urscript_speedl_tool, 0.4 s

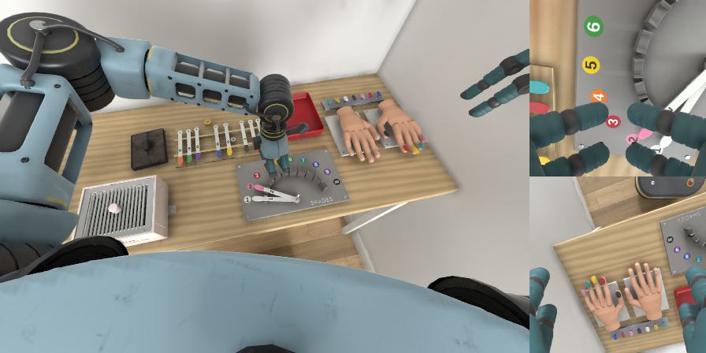R 384 211 229, 0 100 0, -99 0 11, 112, tips 19 -66 131, 19 66 131, -19 66 131, -19 -66 131. L 18 482 290, 0 100 -1, 33 -1 -94, 12, tips 19 14 109, 19 -14 109, -19 -14 109, -19 14 109. Base. Head 6 63. Camera 1374, 0 89 45, 100 0 0

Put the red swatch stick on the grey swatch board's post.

speedl(in_tool([0.000, 0.000, 0.000, 0.00, 0.00, 0.00]), a=5) # right
rq_move(0) # right
set_thumb([0.000, 0.000, 0.000]) # right
set_index([0.000, 0.000, 0.000]) # right
set_middle([0.000, 0.000, 0.000]) # right
set_ring([0.000, 0.000, 0.000]) # right
speedl(in_tool([0.054, -0.245, 0.026, 0.00, -0.01, -2.05]), a=5) # left
rq_move(227) # left
set_thumb([0.000, 0.000, 0.000]) # left
set_index([0.000, 0.000, 0.000]) # left
set_middle([0.000, 0.000, 0.000]) # left
set_ring([0.000, 0.000, 0.000]) # left
set_base([0.000, 0.000, 0.000])
set_head([0.00, 0.00])
